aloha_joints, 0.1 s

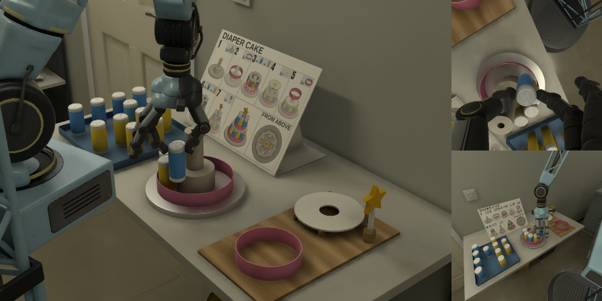R joints 26 27 30 135 -26 26 -106, 496 10 162, -4 3 -100, -66 75 5, 34, tips 0 -31 176, 30 95 176, 0 26 178, -30 95 176. Torso joints 595. Base. Camera -499 -827 839, 72 51 -47, 57 -82 0
[0.452, 0.471, 0.516, 2.356, -0.456, 0.454, -1.849, 0.22, 0.000, -0.031, 0.176, 0.030, 0.095, 0.176, 0.000, 0.026, 0.178, -0.030, 0.095, 0.176, 0.595, 0.000, 0.000, 0.000]

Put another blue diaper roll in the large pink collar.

[0.400, 0.515, 0.459, 2.359, -0.508, 0.401, -1.801, 0.12, 0.000, -0.023, 0.173, 0.030, 0.095, 0.176, 0.000, 0.015, 0.175, -0.030, 0.096, 0.176, 0.595, 0.000, 0.000, 0.000]
